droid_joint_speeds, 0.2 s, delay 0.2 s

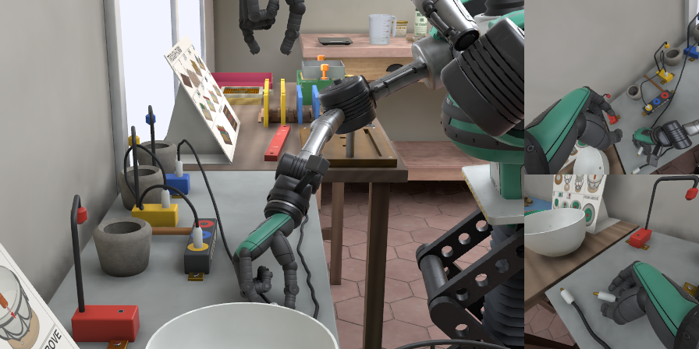R joints 73 -11 -92 69 -130 35 -105, 401 350 865, -31 54 -78, 87 49 0, 15, tips 15 26 124, 15 67 125, 6 44 74, -10 41 66, -21 39 60. L joints 115 72 -63 118 90 -101 45, 415 265 1219, 0 0 -100, -100 1 0, 16, tips 15 -26 124, 15 -68 125, 6 -44 74, -9 -40 66, -21 -39 59. Torso joints 247. Base. Camera 321 1241 1343, 10 -95 -30, -99 -11 -1

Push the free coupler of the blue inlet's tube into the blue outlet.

[0.00, 0.00, 0.00, 0.00, 0.00, 0.00, 0.00, 0.95, 0.001, 0.010, 0.000, 0.001, -0.015, 0.001, 0.000, 0.000, 0.000, 0.000, 0.000, 0.000, 0.000, 0.000, 0.000, 0.00, 0.00, 0.00, 0.00, 0.00, 0.00, 0.00, 0.84, 0.000, 0.000, 0.000, 0.000, 0.000, 0.000, 0.000, 0.000, 0.000, 0.000, 0.000, 0.000, 0.000, 0.000, 0.000, 0.000, 0.000, 0.000, 0.00]
